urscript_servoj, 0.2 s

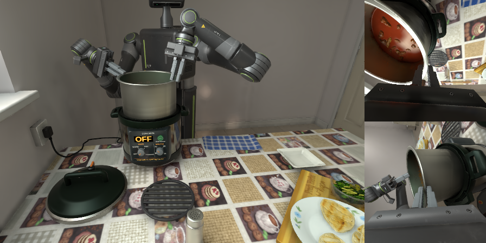R joints 50 -14 96 67 -110 -130, 478 119 1113, -23 87 -43, 13 -41 -90, 8. L joints 37 75 136 91 -109 78, 408 341 1113, 37 -4 -93, -32 93 -17, 12. Torso joints 691. Camera 995 812 1281, -73 -54 -42, -60 80 0
servoj([0.8792, -0.2435, 1.6815, 1.1672, -1.9218, -2.2628]) # right
rq_move(236) # right
servoj([0.6512, 1.3171, 2.3735, 1.5912, -1.8997, 1.3642]) # left
rq_move(227) # left
set_torso([0.691])

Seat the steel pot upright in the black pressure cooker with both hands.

servoj([0.8975, -0.2333, 1.6830, 1.1820, -1.9205, -2.2453]) # right
rq_move(255) # right
servoj([0.6791, 1.3310, 2.3691, 1.6133, -1.9038, 1.3741]) # left
rq_move(255) # left
set_torso([0.676])
